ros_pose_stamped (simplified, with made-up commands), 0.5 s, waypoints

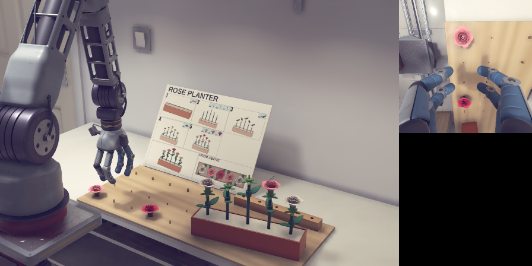R 609 100 104, 0 -1 -100, 100 2 0, 44, tips 19 -30 146, 18 30 146, -18 31 146, -18 -30 146. Base. Camera -416 -927 802, 76 53 -37, 57 -82 0
pose: {position: {x: 0.6087, y: 0.1000, z: 0.1036}, orientation: {x: 0.701, y: 0.714, z: -0.002, w: 0.003}}
gripper: {position: 0.0441}
thumb: {thumb_x: 0.0187, thumb_y: -0.0300, thumb_z: 0.1464}
index: {index_x: 0.0184, index_y: 0.0301, index_z: 0.1464}
middle: {middle_x: -0.0184, middle_y: 0.0306, middle_z: 0.1463}
ring: {ring_x: -0.0184, ring_y: -0.0297, ring_z: 0.1460}
base: {forward: 0.0000, left: 0.0000, turn_left: 0.000}

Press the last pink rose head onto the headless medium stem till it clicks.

pose: {position: {x: 0.6039, y: 0.1799, z: 0.0732}, orientation: {x: 0.710, y: 0.704, z: 0.004, w: 0.003}}
gripper: {position: 0.0445}
thumb: {thumb_x: 0.0187, thumb_y: -0.0303, thumb_z: 0.1464}
index: {index_x: 0.0184, index_y: 0.0304, index_z: 0.1464}
middle: {middle_x: -0.0184, middle_y: 0.0307, middle_z: 0.1463}
ring: {ring_x: -0.0184, ring_y: -0.0300, ring_z: 0.1461}
base: {forward: 0.0000, left: -0.0001, turn_left: 0.000}
